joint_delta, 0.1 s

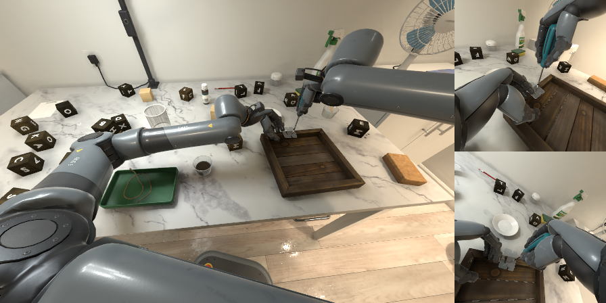R joints 97 73 -87 117 71 -66 71, 610 -137 138, -1 0 -100, 100 1 -1, 1, tips 25 36 123, 25 62 126, 6 45 119, -14 43 56. L joints 52 49 -57 116 50 -40 83, 561 -74 65, -14 -71 -69, -98 22 -3, 34, tips 17 -22 124, 26 -72 125, 6 -72 124, -15 -72 121. Torso joints 439. Base. Head 13 50. Camera 124 17 440, 63 14 -76, 22 -98 0

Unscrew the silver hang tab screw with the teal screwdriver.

R529454476482484409651499t498514495i498483494m500502501r500500500 L499497495492510499498501t500501500i500500500r500496502 T498 B500500500
